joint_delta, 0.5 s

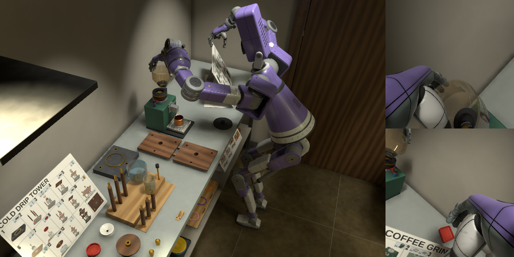R joints 150 73 -77 124 95 -92 44, 422 -250 384, 0 0 -100, 99 15 0, 61, tips 15 9 125, 24 84 125, 7 85 126, -10 41 66. L joints 139 38 -84 87 82 -76 35, 618 123 348, 0 0 -100, -96 27 0, 96, tips 15 21 118, 22 -108 122, 4 -104 126, -12 -103 122. Torso joints 367. Base. Camera -195 1593 1313, 30 -71 -64, -92 -39 1

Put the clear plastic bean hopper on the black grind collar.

R500500500500500500500499t500500500i500500500r500500500 L468534503504491524466500t499495502i499507502m500507500r500500500 B500500500
